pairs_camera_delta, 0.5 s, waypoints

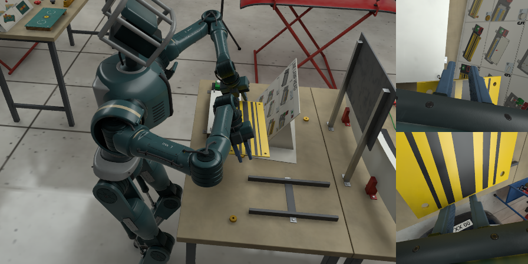R 163 88 1268, 35 86 38, 94 -29 -20, 25. L 184 -138 1536, 39 48 79, 92 -14 -37, 24. Base. Camera 1092, 3 -75 -66

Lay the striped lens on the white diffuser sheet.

R: position x=+0 y=-8 z=+6 rotation rx=+1.6 ry=+0.2 rz=-0.4 grip=-1 | L: position x=-1 y=+5 z=-10 rotation rx=-1.6 ry=+0.6 rz=+0.2 grip=-1 | base forward=-17 left=+15 turn_left=+0.7
